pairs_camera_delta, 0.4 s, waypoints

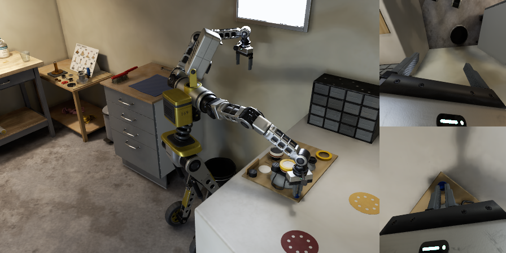R 509 317 1672, 4 86 50, -99 11 -13, 11. L 340 -386 2213, 4 86 50, -51 -42 75, 110. Base. Camera 1160, -4 -86 -50

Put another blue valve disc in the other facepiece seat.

R: position x=+5 y=-55 z=-21 rotation rx=-0.2 ry=-4.6 rz=-2.7 grip=-2 | L: position x=+0 y=+0 z=+0
